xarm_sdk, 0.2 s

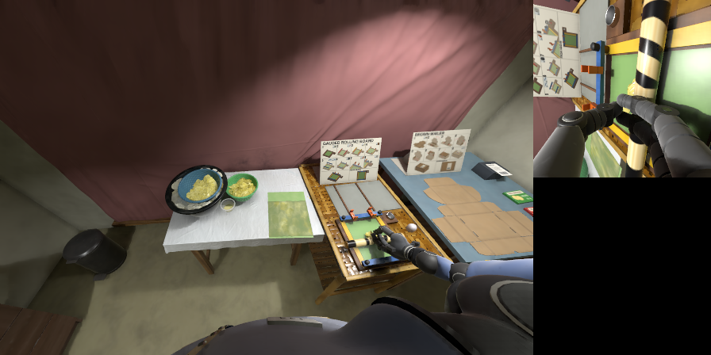R 461 -637 83, 75 -1 -67, -67 0 -75, 0, tips 0 -11 176, 15 1 175, -15 1 175. Base. Camera 129 -21 937, 69 -10 -71, -16 -99 0
arm.set_servo_cartesian([461.0, -637.2, 83.4, -131.8, -0.6, -90.3])
arm.set_gripper_position(0)
arm.move_thumb(0.0, -10.5, 175.6)
arm.move_index(15.2, 0.7, 175.1)
arm.move_middle(-15.2, 0.6, 174.7)
base.move(0.0, 0.0, 0.0)

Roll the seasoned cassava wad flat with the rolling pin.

arm.set_servo_cartesian([474.5, -637.1, 78.0, -128.3, -0.6, -90.3])
arm.move_thumb(0.0, -9.4, 175.3)
arm.move_index(15.2, 7.8, 177.9)
arm.move_middle(-15.2, 8.7, 177.7)
base.move(0.1, 0.0, 0.0)
